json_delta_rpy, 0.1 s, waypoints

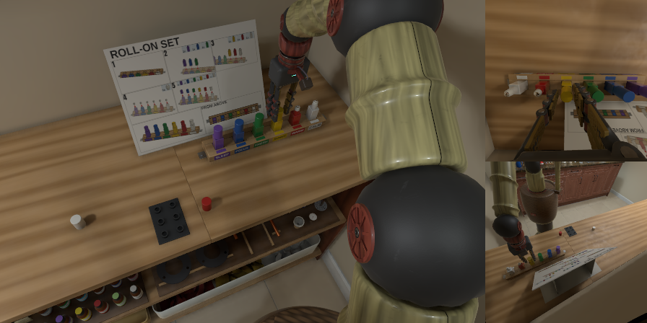R 694 252 102, -1 0 -100, -72 69 1, 34. Base. Camera 11 172 796, 55 14 -82, 33 -94 6

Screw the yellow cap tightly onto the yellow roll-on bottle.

{"arm": {"position": {"x": -0.3, "y": 0.2, "z": -0.2}, "rotation": {"roll": 0.2, "pitch": -0.4, "yaw": 28.5}}, "base": {"forward": 0.1, "left": 0.0, "turn_left": 0.0}}
